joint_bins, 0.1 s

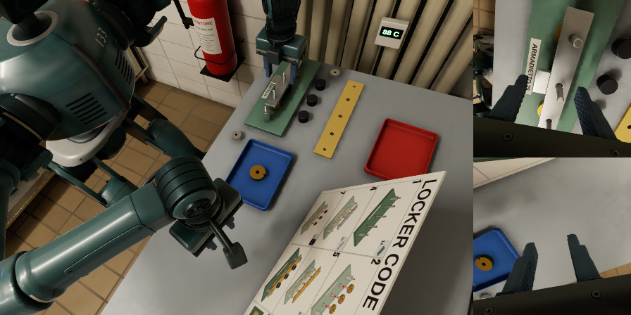R joints 104 37 -93 93 -79 95 -110, 487 -166 126, 0 1 -100, -25 -97 -1, 38. L joints 100 62 -96 111 96 -91 -44, 421 282 71, -1 0 -100, 100 -4 -1, 59. Torso joints 269. Base. Camera 650 -254 655, -33 39 -86, 89 44 -14

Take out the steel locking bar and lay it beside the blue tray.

128 128 128 128 128 128 128 89 127 128 128 128 127 129 128 136 128 128 128 128
